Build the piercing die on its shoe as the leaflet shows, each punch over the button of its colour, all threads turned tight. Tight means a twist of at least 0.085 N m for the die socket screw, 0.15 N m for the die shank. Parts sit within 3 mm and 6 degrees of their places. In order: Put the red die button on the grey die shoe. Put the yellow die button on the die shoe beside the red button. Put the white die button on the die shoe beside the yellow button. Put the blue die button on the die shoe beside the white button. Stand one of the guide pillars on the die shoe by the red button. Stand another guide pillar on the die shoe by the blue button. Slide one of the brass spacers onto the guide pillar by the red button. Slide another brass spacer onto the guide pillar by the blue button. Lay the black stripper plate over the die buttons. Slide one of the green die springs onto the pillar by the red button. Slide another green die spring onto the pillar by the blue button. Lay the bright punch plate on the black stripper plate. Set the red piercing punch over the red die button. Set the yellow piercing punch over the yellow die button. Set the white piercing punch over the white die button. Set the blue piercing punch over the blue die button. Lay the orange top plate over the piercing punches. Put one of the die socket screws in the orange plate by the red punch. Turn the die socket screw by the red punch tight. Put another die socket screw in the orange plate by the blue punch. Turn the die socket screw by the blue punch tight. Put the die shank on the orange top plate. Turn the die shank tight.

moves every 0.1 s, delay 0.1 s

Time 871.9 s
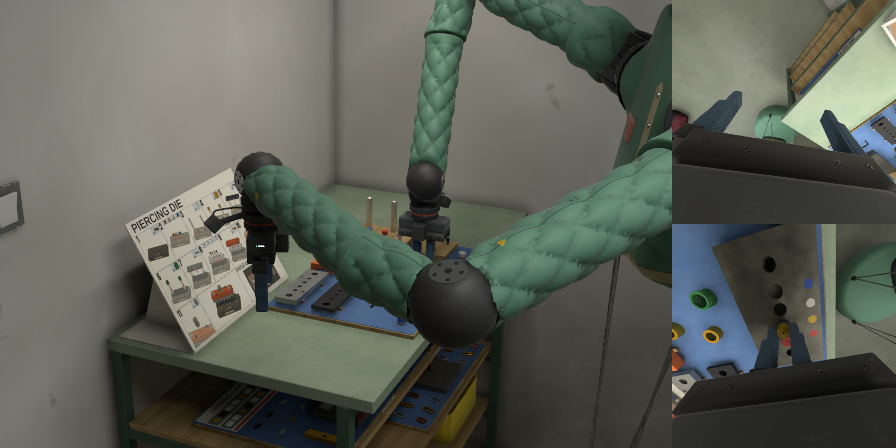C521 R546729768500600500590500457017e576565825 L462684636500600500501500600110e534638531

hold
hold
R501499499
hold
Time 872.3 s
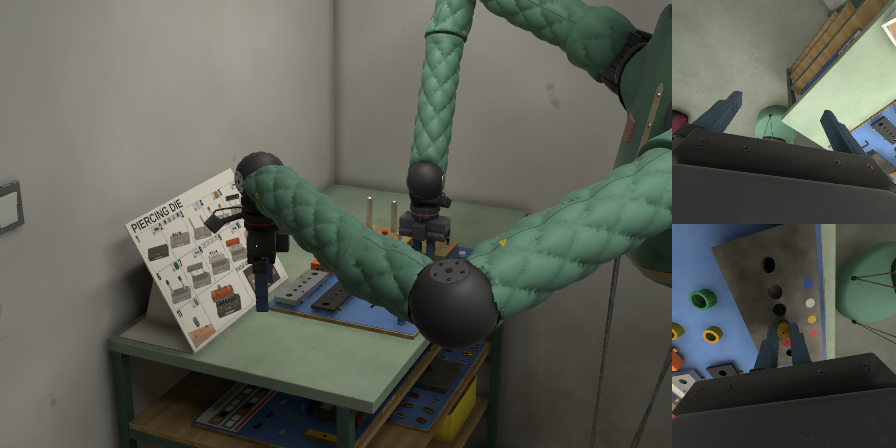C521 R546729768500600500590500457017e576565824 L462684635500600500501500600110e534638531

hold
hold
R502499499
R501500499
R501502498
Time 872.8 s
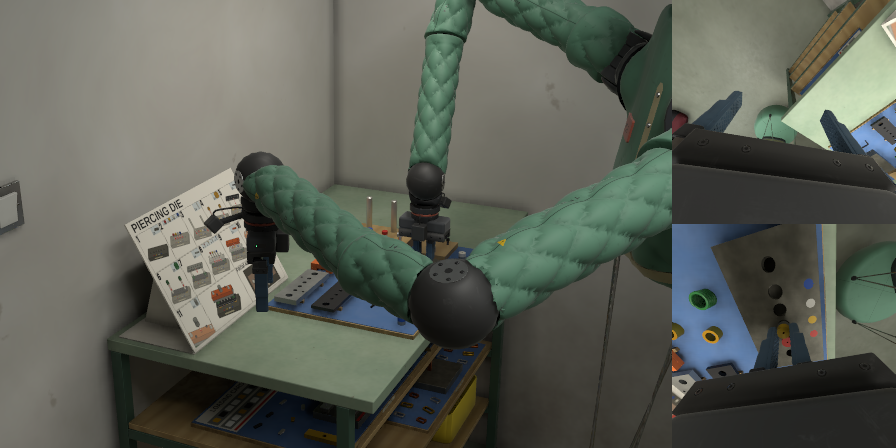C521 R546730768500600500590500457017e575565825 L462684636500600500501500600110e534638531

R501503498
R501503499
R501503500
R502503500
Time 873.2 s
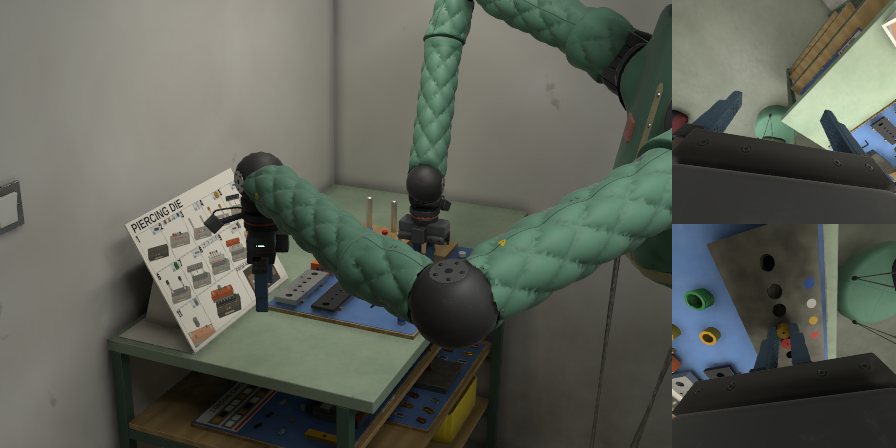C521 R545731768500600500590500457017e574567824 L462684636500600500501500600110e534638531

R502502499
R502501499500500501500
hold
hold
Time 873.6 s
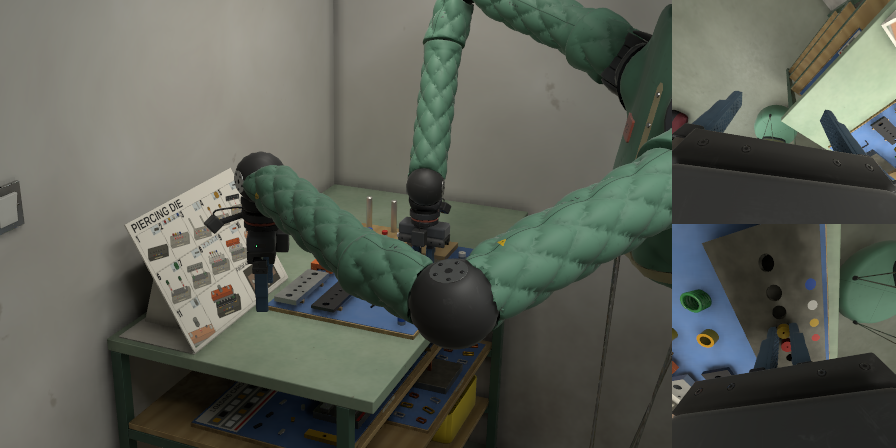C521 R546733768500600500590500457017e575569825 L462684636500600500501500600110e534638531

hold
R501499499500500500512
hold
hold
hold
